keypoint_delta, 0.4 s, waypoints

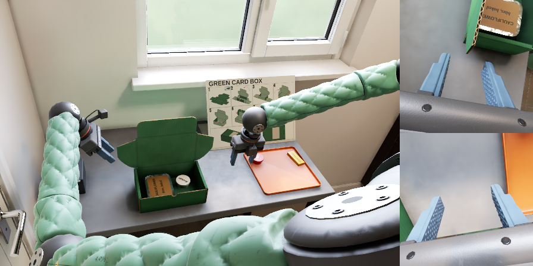R 232 821 890, -3 99 11, 96 0 27, 64. L -238 767 821, 56 82 14, 27 -2 -96, 44. Base. Camera 926, 5 62 78, 100 -9 0

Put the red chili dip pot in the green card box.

R596522595502500492502500493 L500500500501499501501499501
